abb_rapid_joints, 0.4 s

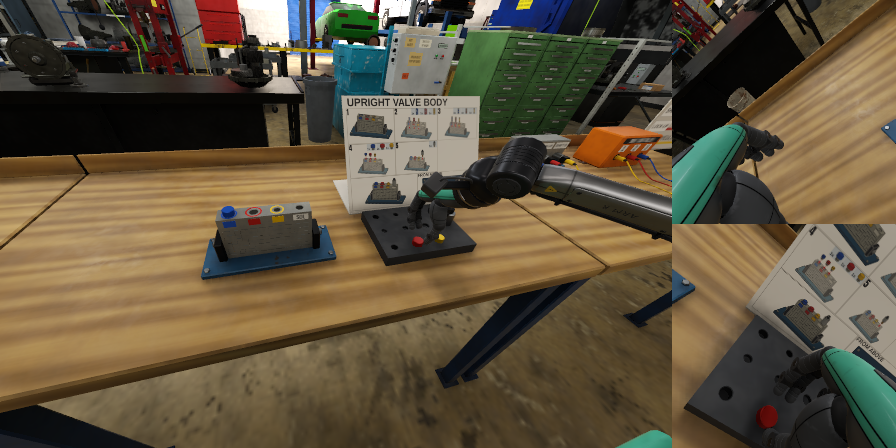R joints 108 87 -93 126 -113 65 -135, 491 -316 66, -1 0 -100, 100 -1 -1, 34, tips 15 22 124, 24 71 125, 6 72 125, -10 40 66, -21 39 60. L joints 116 70 -61 109 85 -99 36, 481 303 299, 0 0 -100, -100 0 0, 96, tips 15 12 123, 21 -106 124, 4 -106 125, -13 -107 122, -28 -104 102. Torso joints 181. Base. Head -15 28. Camera 178 -24 385, 74 -23 -63, -25 -97 5
T_ROB_R: MoveAbsJ [108.4,86.8,-93.2,125.6,-112.7,65.1,-135.4], vmax, fine, tool0;
T_ROB_R: g_MoveTo 34.3;
T_ROB_R: Set_thumb [15.2,22.0,124.3];
T_ROB_R: Set_index [23.7,71.1,125.4];
T_ROB_R: Set_middle [6.0,71.7,125.1];
T_ROB_R: Set_ring [-9.6,40.5,66.0];
T_ROB_R: Set_little [-21.2,39.4,59.7];
T_ROB_L: MoveAbsJ [116.1,70.1,-61.3,108.8,85.1,-99.3,36.4], vmax, fine, tool0;
T_ROB_L: g_MoveTo 96.0;
T_ROB_L: Set_thumb [15.1,12.0,123.1];
T_ROB_L: Set_index [21.1,-105.7,124.2];
T_ROB_L: Set_middle [4.0,-106.2,125.3];
T_ROB_L: Set_ring [-12.5,-106.9,121.5];
T_ROB_L: Set_little [-28.1,-104.4,102.2];
Set_torso [180.7];
Set_base [0.0,0.0,0.0];
Set_head [-15.0,28.0];

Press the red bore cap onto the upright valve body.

T_ROB_R: MoveAbsJ [105.6,87.3,-94.7,125.9,-116.2,61.9,-133.9], vmax, fine, tool0;
T_ROB_R: g_MoveTo 34.9;
T_ROB_R: Set_thumb [15.4,22.1,124.4];
T_ROB_R: Set_index [23.7,71.1,125.3];
T_ROB_R: Set_middle [5.9,71.4,125.1];
T_ROB_R: Set_ring [-9.7,39.8,65.4];
T_ROB_R: Set_little [-21.0,39.3,59.7];
Set_base [0.1,0.2,0.0];
